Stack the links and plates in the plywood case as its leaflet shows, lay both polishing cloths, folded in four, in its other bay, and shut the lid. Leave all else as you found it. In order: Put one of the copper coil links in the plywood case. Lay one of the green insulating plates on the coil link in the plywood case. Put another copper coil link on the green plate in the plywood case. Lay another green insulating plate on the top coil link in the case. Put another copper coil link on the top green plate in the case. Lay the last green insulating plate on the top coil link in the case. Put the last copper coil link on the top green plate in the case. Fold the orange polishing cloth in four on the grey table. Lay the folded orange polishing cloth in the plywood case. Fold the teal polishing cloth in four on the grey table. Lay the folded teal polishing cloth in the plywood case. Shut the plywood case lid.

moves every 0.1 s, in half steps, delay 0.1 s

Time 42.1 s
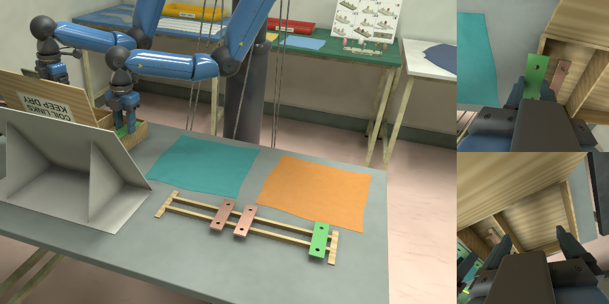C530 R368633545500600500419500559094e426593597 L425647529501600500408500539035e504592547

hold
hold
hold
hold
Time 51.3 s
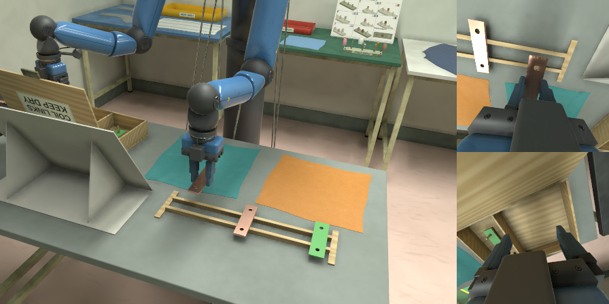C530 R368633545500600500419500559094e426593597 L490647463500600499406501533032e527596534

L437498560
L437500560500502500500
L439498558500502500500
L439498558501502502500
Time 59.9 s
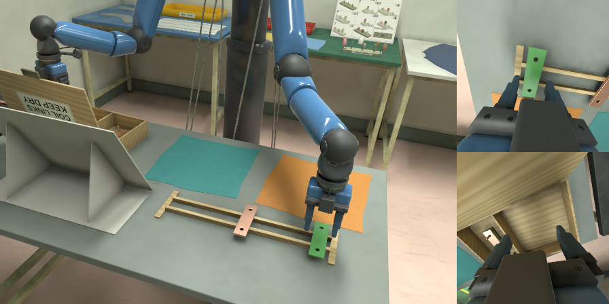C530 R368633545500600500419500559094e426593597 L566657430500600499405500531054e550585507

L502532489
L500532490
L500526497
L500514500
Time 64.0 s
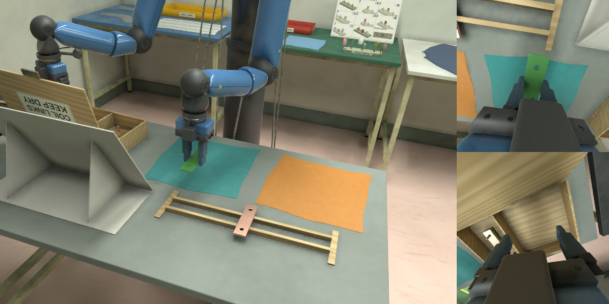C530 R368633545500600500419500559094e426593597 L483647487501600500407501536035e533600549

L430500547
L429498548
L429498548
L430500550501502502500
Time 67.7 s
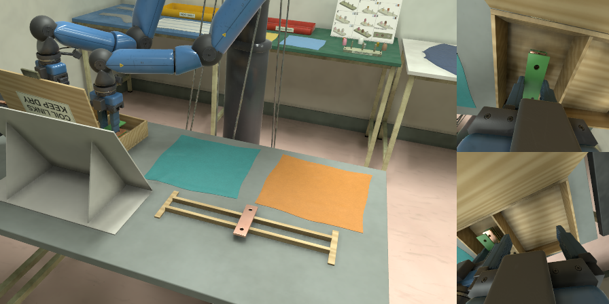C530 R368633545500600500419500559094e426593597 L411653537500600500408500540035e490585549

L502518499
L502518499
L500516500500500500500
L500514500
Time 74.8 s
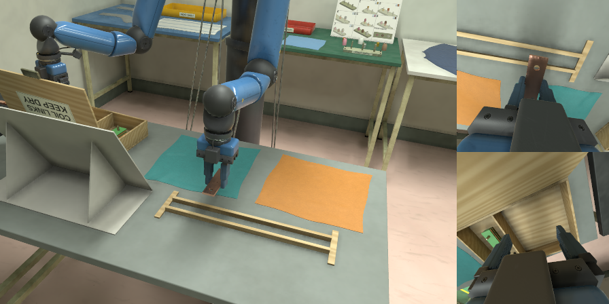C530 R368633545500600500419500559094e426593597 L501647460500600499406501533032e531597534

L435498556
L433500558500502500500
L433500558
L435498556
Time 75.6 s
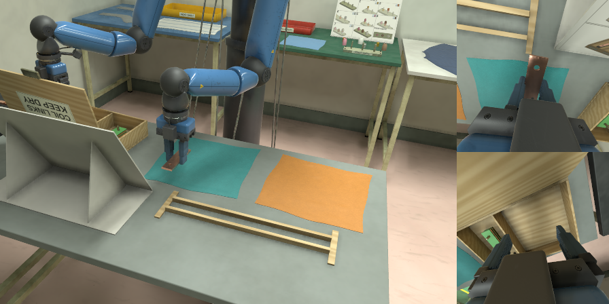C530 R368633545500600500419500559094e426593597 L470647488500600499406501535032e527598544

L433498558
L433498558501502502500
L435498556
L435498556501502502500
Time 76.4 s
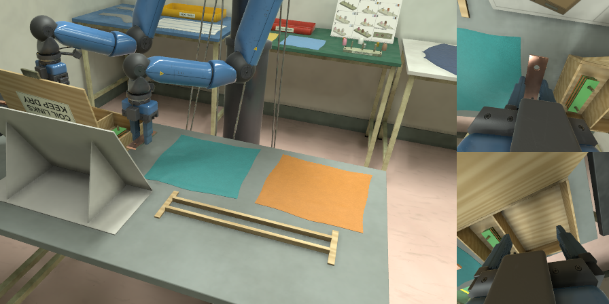C530 R368633545500600500419500559094e426593597 L441647514501600499407501538032e515596545

L435498556
L435498556500502500500
L433496558500502500500
L441496552
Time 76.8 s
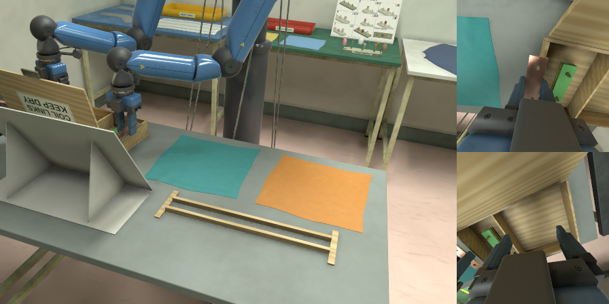C530 R368633545500600500419500559094e426593597 L427647527501600499408501539032e505593547

L452498543501502502500
L469498528
hold
hold
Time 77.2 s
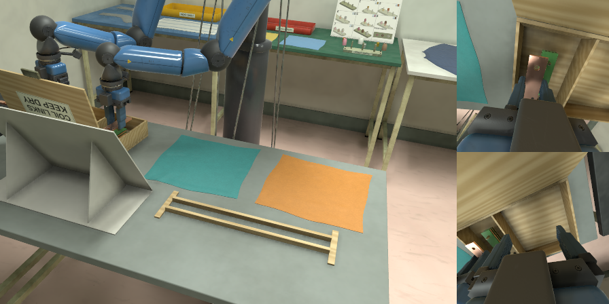C530 R368633545500600500419500559094e426593597 L417647535500600500408500540032e496589549

L502498499
hold
hold
hold
hold
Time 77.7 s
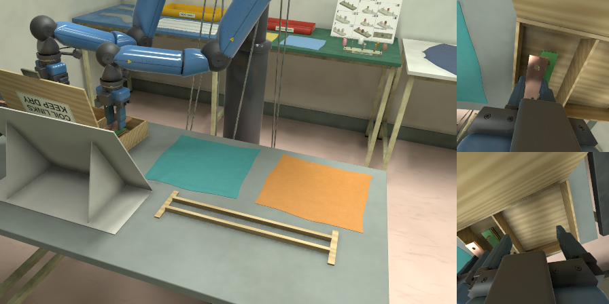C530 R368633545500600500419500559094e426593597 L418647535500600500408500540032e496589549

hold
L486506505
L473516510
L470518513
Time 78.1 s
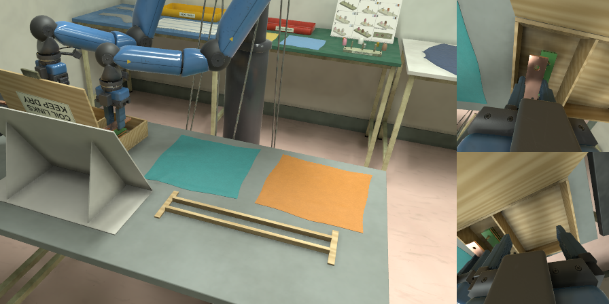C530 R368633545500600500419500559094e426593597 L416648535500600500408500540032e495588549

L474516512
L485514506
L496512501
L501512502
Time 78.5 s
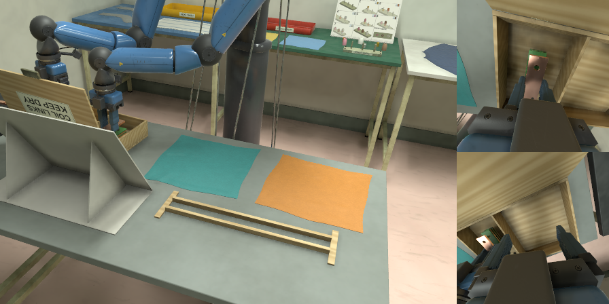C530 R368633545500600500419500559094e426593597 L411652537500600500408500540032e490585549

L501514502
L500516500
L500516500
L500508500
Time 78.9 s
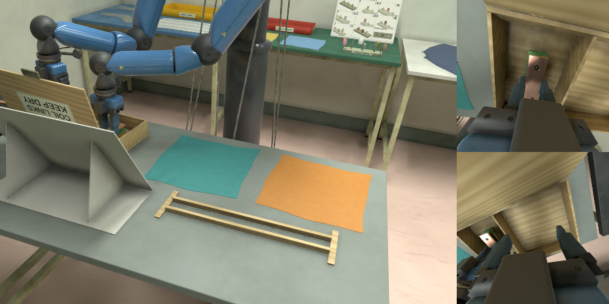C530 R368633545500600500419500559094e426593597 L411656537500600500408500540032e489585549

hold
hold
hold
hold
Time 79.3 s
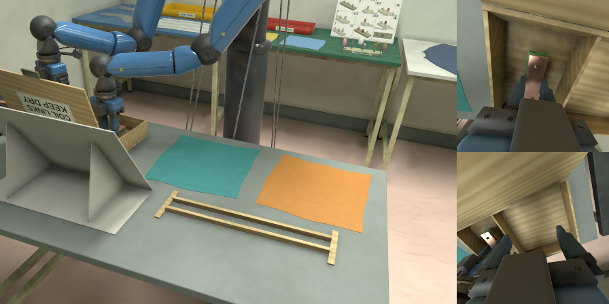C530 R368633545500600500419500559094e426593597 L411657537500600500408500540032e489584549

L500500500500500500511
hold
L500498500
hold
hold
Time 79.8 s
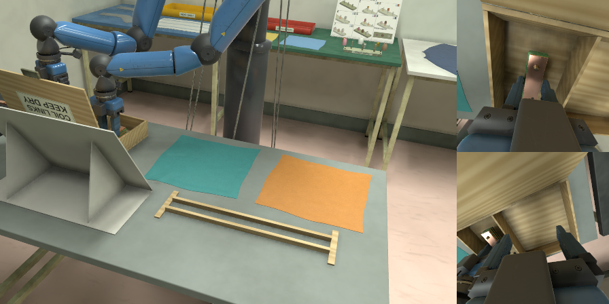C530 R368633545500600500419500559094e426593597 L411657537500600500408500540043e489584549

hold
L503488500500500500503
L504464499
R521500492500504500460 L522452496500504500500
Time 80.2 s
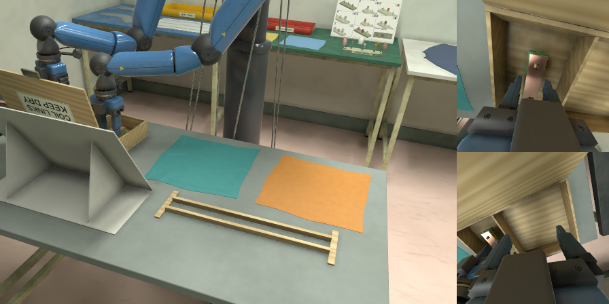C530 R368633545500600500419500559094e426593597 L411655537500600500408500540046e489585549

R560502477500510500460 L554456489502514499500
R592504466500514500460 L584472485502522499500
R607504460500518500500 L601486482500526500500
R612504456500520500460 L612498479499528498500
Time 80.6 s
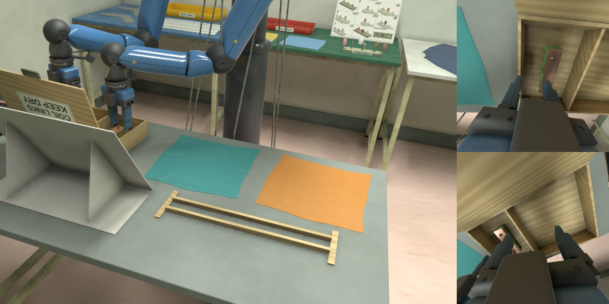C530 R380634541500600500423500564087e432595598 L421647535500600500412500548046e500591549

R611506452500520500473 L613502478499530498500
R608508447499520498500 L613502478499530498500
R603510440499520498500 L613504478500530497500
R597512432499520498500 L613504478500530497500
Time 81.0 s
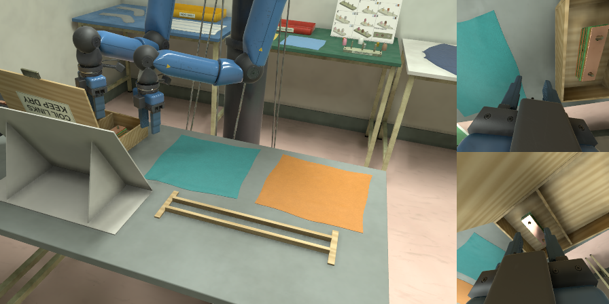C530 R404635529499600500434499575046e441597598 L446647530499600500425500566046e522598551

R590514420499520498500 L613502478500530500500
R580516413500520500500 L612500479500530500500
R566518405500518500500 L603498480499528498500
R550516413499516498500 L585498484499524498500
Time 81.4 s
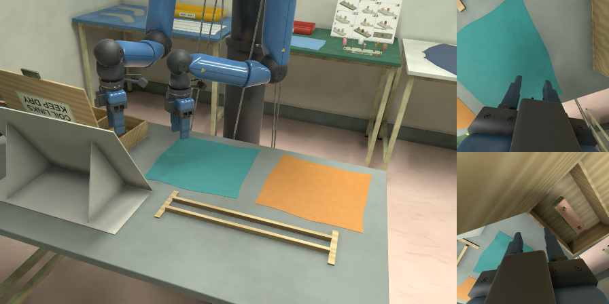C530 R426639510499600501448499585046e444594588 L473647524499600500445500583046e542600558

R532510436499512498500 L559498488500516497500
R516506461499508498500 L534498495500510497500
R505502484 L513500498
hold
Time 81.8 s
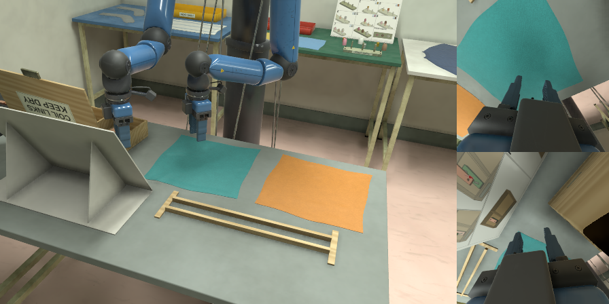C530 R432641497500600501455499589046e445589576 L485646522500600500455500589046e551599564

hold
hold
B500501503
B499505511
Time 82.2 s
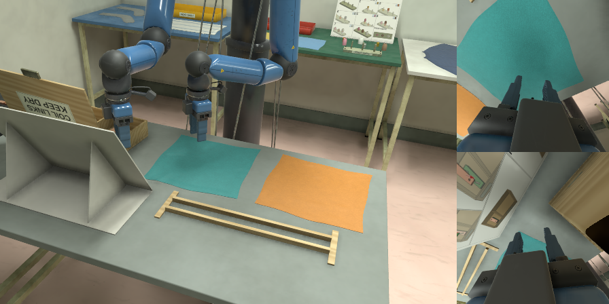C530 R432641498500600500455500589046e445589576 L485646522501600500455500589046e551599564

B499510523
B499515535
B499520545
R505500497 B499525554
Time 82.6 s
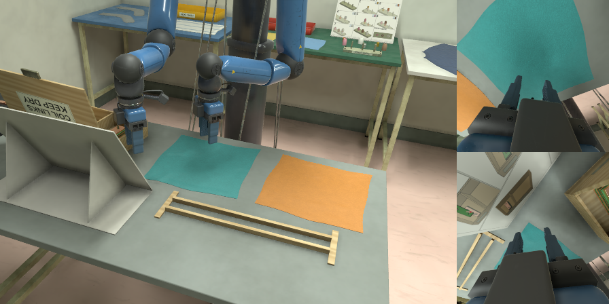C530 R442641491501600500449500586046e450589570 L493646519501600500449501586046e557599565

B498528562
B497530569
B497531572
B497532574
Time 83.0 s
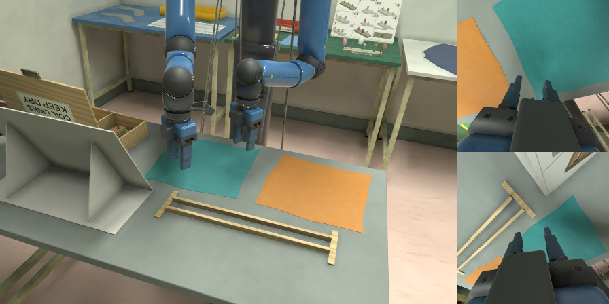C530 R481642472500600501432500573046e468589554 L525647510501600500431500573046e574599569

B496532575
B496532574
B497530569
B498528564
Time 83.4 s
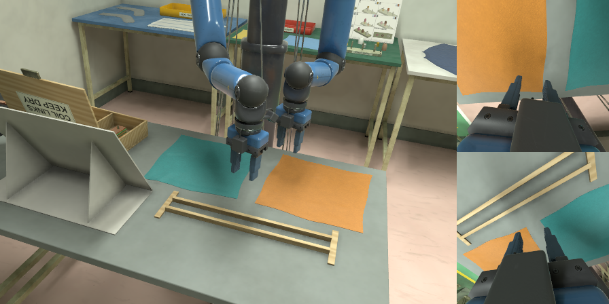C530 R525641463500600500417500555046e494589540 L559646510500600501417500555046e593599579

B498524556
B499520547
B499516537
B500511526
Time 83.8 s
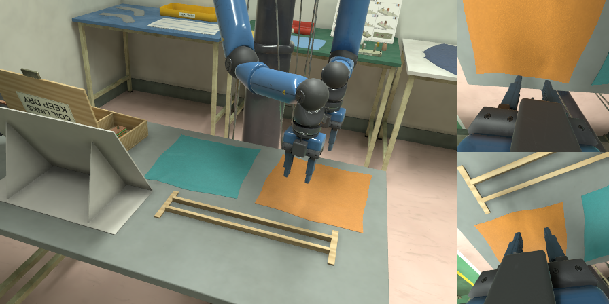C530 R557641463499600500409499541046e515589533 L583646515500600500409500541046e606599589

B500506515
hold
hold
hold
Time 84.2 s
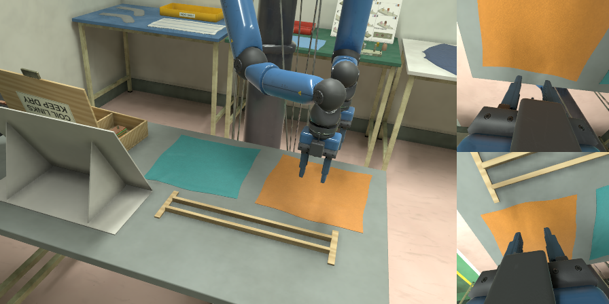C530 R564641464500600500407499537046e522589531 L588646517500600500407500537046e610599592

hold
hold
hold
R500516494 L500512500
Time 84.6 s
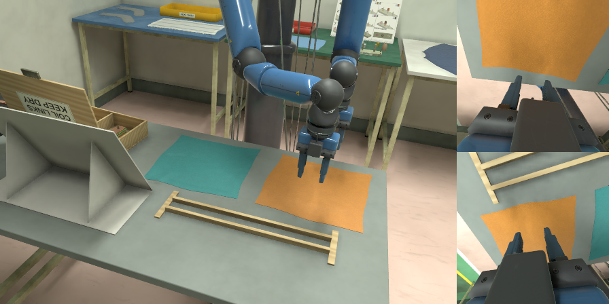C530 R564641464500600500407500538046e522589531 L588646517500600501407500537046e610599592

R497534486 L498526498
R496550480 L496536496
R496560474 L496544496
R498562474 L496546496
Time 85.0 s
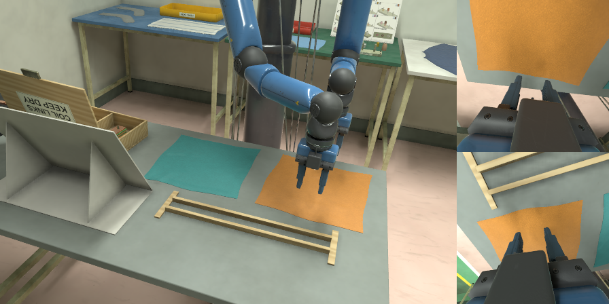C530 R564648461500600501407500537046e522587529 L587651516500600501407500537046e610599592

R498560478 L498544496498500502500
R499550486 L498540498
R500538494 L500536500
R498528498 L500528500
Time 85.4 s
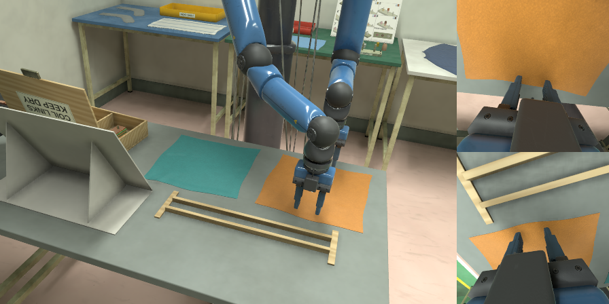C530 R563663456500600501407499538046e525583523 L587663515500600500407500537046e610599592

R498518498 L500520502
R500510500 L500510502
hold
L500504500
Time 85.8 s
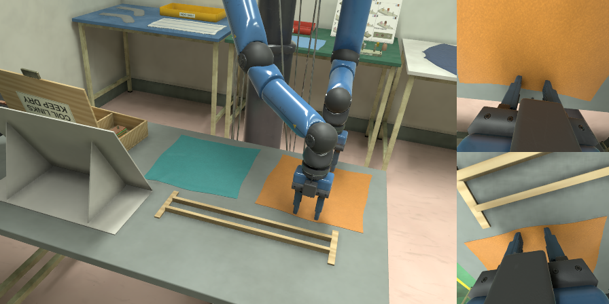C530 R563666456500600500407500538046e525582521 L587666515500600500407500537046e610599592

R500504502500498500490 L500504500502500500490
R500504502500498500490 L500504500502500500490
R500504502500500500490 L500504500500500500490
hold
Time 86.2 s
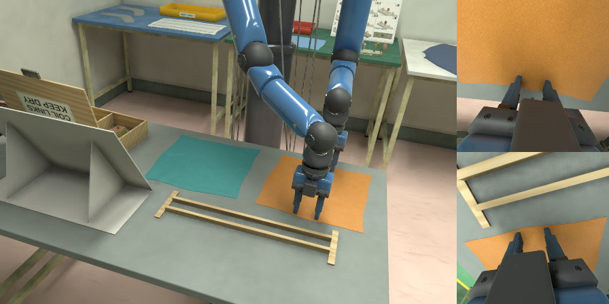C530 R563666456500600499407500537042e525582522 L587666515500600500407500537044e609599591

R500504502502500500490 L500504502500500500490
R500504502502500500490 L500504502500500500490
R498504502500500500490 L500504502500500500490
R498504502500500500490 L502504502502500500490
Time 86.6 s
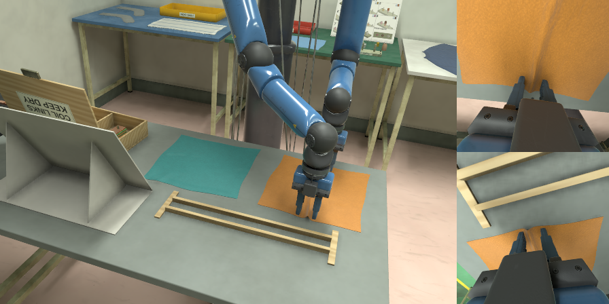C530 R563666456500600500407500537032e525582522 L587666515500600500407500537034e610599591

R500504502502500500490 L502504500502500500490
R500504502502500500490 L502504500500500500490
R500504502500500500492 L500504502500500500492
R498504502500500500493 L500504502500500500493
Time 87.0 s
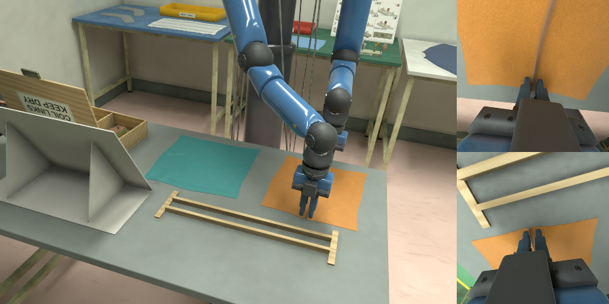C530 R563666456500600500407500537008e525582522 L587666515500600500407500537008e610599591

R498504502
L500504502500500500495
hold
hold
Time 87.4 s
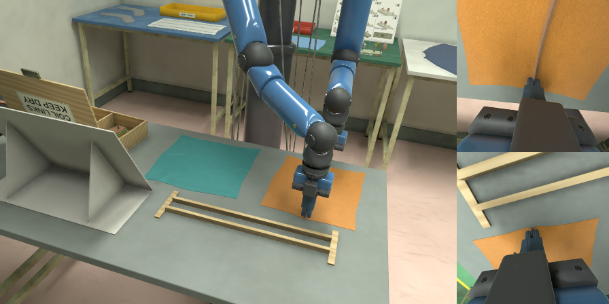C530 R563666456500600499407501537003e525582522 L587666515500600499407500537003e610599591

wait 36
R506482498 L508482499498500502500
R514458495 L516456495496500504500
R523434492500500500495 L523434492492500503500
R525422492 L527424490490500503500
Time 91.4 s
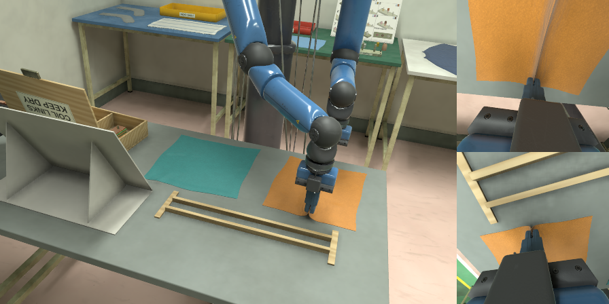C530 R565660455500600500407500537003e526582522 L589659514498600497407499537003e610599593

R527418490 L527420490488500503500
R527418490502500500500 L527418490488500503500
R527418488 L527418488490500503500
R523426490 L523426490490500503500
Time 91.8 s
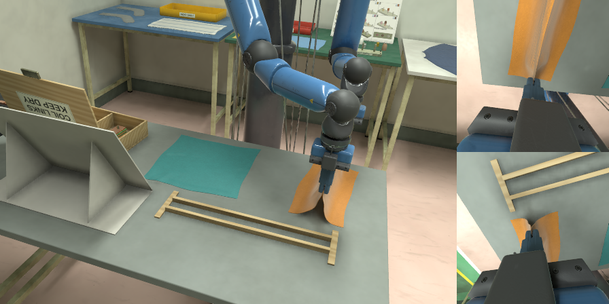C530 R571641453500600500407500537002e528580521 L595641512495599488407500537003e608598597

R498460500500500502500 L498460500494500504500
R469500512502500504500 L471500512498500504500
R450530518502500504500 L452528520504502504500
R442544522503500508500 L442542524510502505500
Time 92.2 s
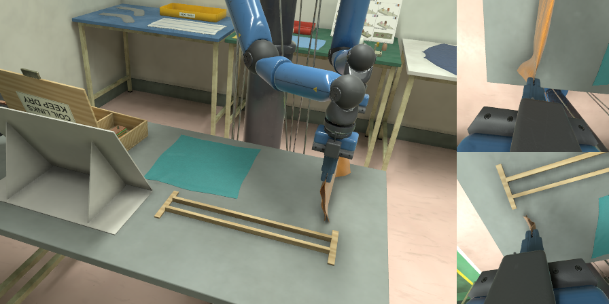C530 R569635453498600501407498537002e529580520 L593635513492598484407498537003e608598598

R440550524503500510500 L440548522514502507500
R440550522503500510500 L440550522514500507500
R442550522503500510500 L442550522514500507500
R442550522503500510500 L442550522514502507500
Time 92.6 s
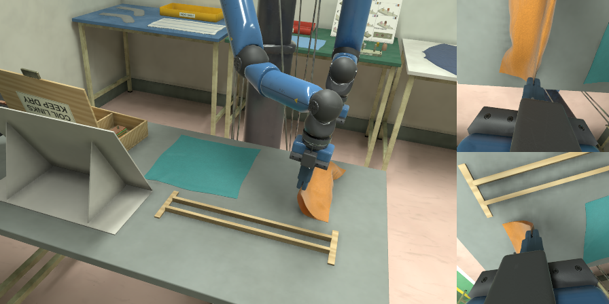C530 R556646458491600504407491537002e523585526 L580646518488599494408491537003e611598597

R442550524503500510500 L440550524514502507500
R442548524503500510500 L442548524514500507500
R442546522503500508500 L444546522512500507500
R448544520503500508500 L448544520510502507500
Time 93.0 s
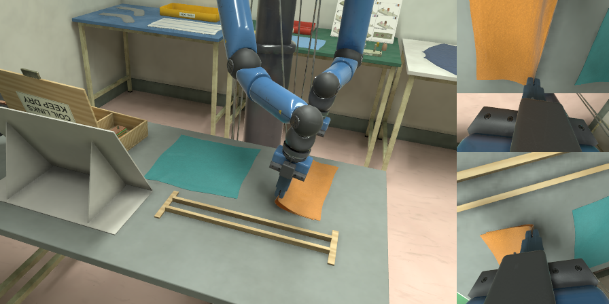C530 R544656463485599506408484536002e518589531 L568656522484599503408484537003e613599593

R459538517 L459536515508502505500
R471530512500500502528 L469528512504500502528
R483516507 L483516507
hold
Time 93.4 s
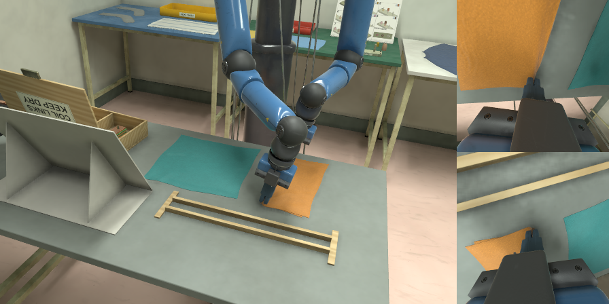C530 R535664467481598508409480536002e514592534 L559664526482598509409480537003e612599589

hold
hold
hold
hold
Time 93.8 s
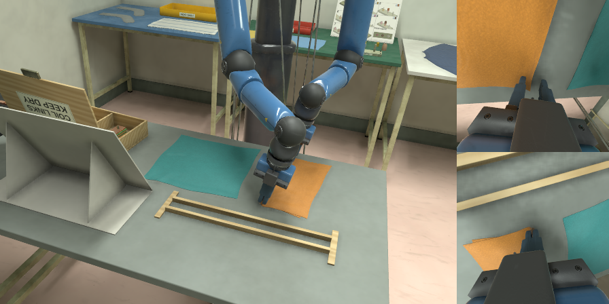C530 R534665467481598508409480536002e514592534 L558664526481598508409480537030e612599588

hold
hold
hold
R500504500 L502502500500500500500
